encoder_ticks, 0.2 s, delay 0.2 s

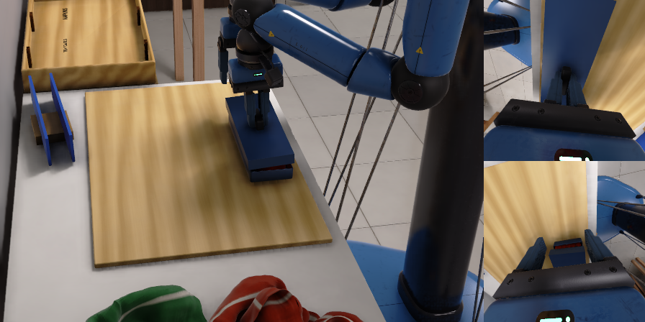R joints -13 -18 127 0 -108 -76, 310 -161 823, 0 0 -100, -100 0 0, 76. L joints -40 -4 112 4 -110 -49, 315 4 810, -7 -2 -100, 100 0 -7, 14. Torso joints 673. Base. Camera 611 1307 1550, -17 -83 -53, -98 19 2
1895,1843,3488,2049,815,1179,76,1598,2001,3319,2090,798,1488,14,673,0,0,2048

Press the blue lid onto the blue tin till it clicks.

1895,1843,3488,2049,815,1179,76,1593,1997,3298,2090,825,1491,8,673,0,0,2048
